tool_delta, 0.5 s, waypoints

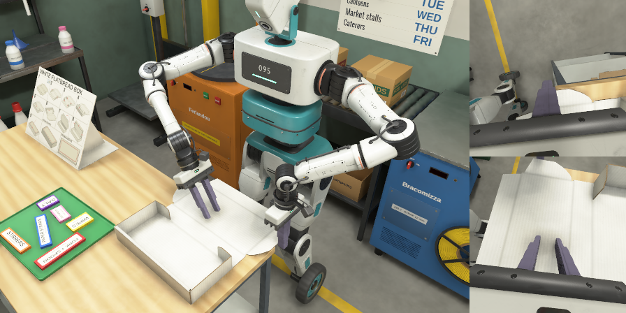R -92 945 974, 38 86 -35, -68 0 -73, 35. L 133 952 838, 1 100 -1, -68 0 -73, 0. Base. Camera 1784, -1 59 80, 100 2 0

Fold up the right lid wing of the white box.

R491497511501498501501 L460514466500498500500 B500500500
